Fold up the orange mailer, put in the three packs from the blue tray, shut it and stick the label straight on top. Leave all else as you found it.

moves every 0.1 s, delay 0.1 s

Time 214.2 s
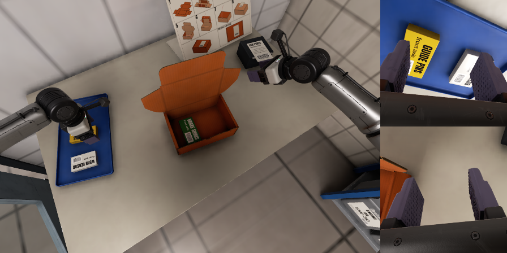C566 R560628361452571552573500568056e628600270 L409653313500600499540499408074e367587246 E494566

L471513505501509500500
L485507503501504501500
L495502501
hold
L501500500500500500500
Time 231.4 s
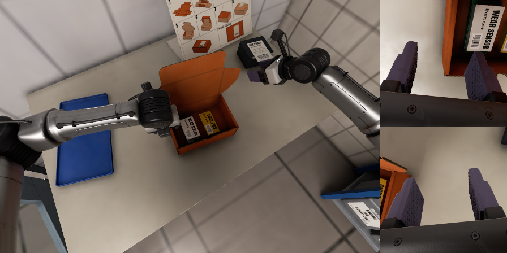C566 R560628361452571552573500568056e628600270 L478634309498597526597496523056e400591278 E494566

L448489509524511505500e451486463
R498500501 L453493529528513506500e459493463
R492500507 L466496538524512504500e473497472
R486499513 L478497538517509503500
R485500514 L490498533509504502500
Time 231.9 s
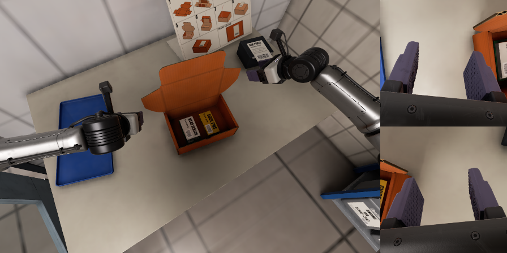C566 R558628362452571552573500568056e627601271 L453629317501577564600498501056e376586260 E494566

R488500511 L498500525
R494500505 L503501513501500500500
hold
hold
hold
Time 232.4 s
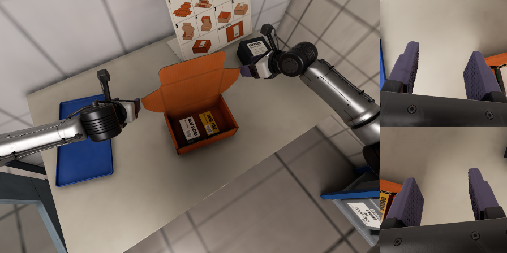C566 R553628366452571552573500568056e622602276 L450628328502571571600500497056e376586260 E494566

R494500504 L501499507
R490500505 L503498511
R494499498 L504498502
R502499488 L505499489
R506501481501501501500e515496488 L507501482501499500500
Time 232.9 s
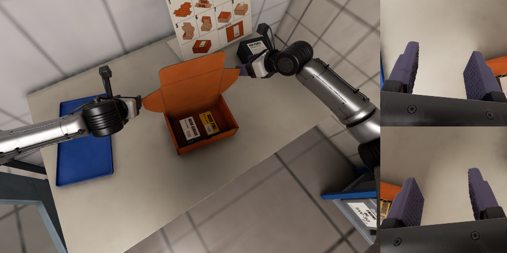C566 R551628367452571552573500568056e620602276 L451628330502571571600500497056e378586261 E494566

R507501481503502501500 L508501481503498500500
R506501481504504501500 L509501482504495501500
R505501480504506502500 L510501482505494502500e510507508
R502501479503507502500 L513501482503493501500
R498501478501507501500 L516502484501493500500
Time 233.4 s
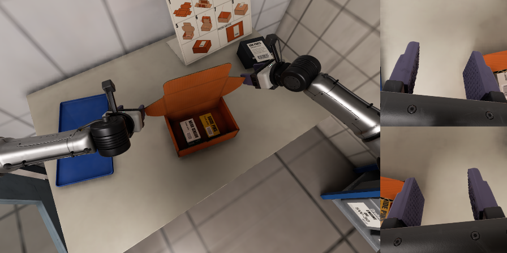C566 R554628357454567559578498563055e629602268 L455628320496567574600502504055e379589262 E494566

R494501477500506501500 L519501486501493500500
R492502478500506501500 L521502488500493500500
R489502479500506500500 L523502491500494500500
R487502480499504500500 L524502494500496500500
R484502483500499500500 L523501498500501500500e521503514
